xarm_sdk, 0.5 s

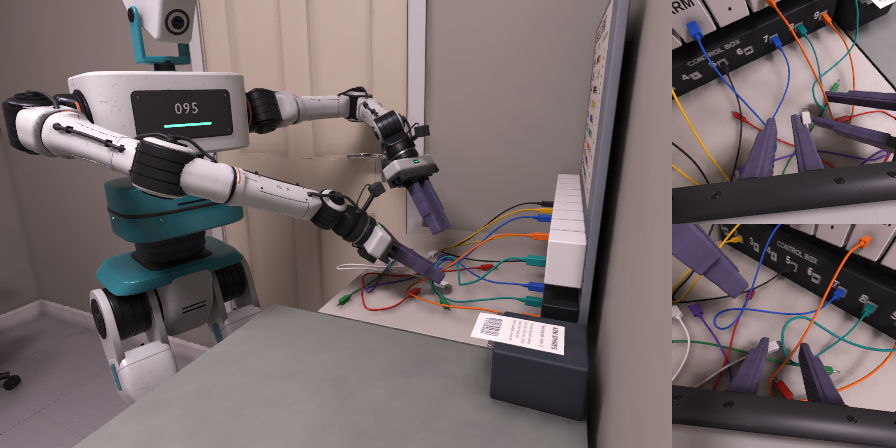R 524 315 846, 47 67 -57, 82 -57 1, 44. L 486 394 917, 57 0 -82, 0 -100 0, 22. Base. Camera 1013 -391 1193, -71 64 -27, 68 73 -4
right.set_servo_cartesian([523.7, 314.6, 845.7, 179.5, -55.3, 55.5])
right.set_gripper_position(293)
left.set_servo_cartesian([485.8, 394.2, 917.5, -179.9, -34.8, -0.3])
left.set_gripper_position(145)
base.move(0.0, 0.0, 0.0)

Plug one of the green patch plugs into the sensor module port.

right.set_servo_cartesian([523.8, 314.3, 846.0, 179.5, -55.4, 55.5])
right.set_gripper_position(3)
left.set_servo_cartesian([485.8, 394.5, 917.2, -180.0, -34.8, -0.3])
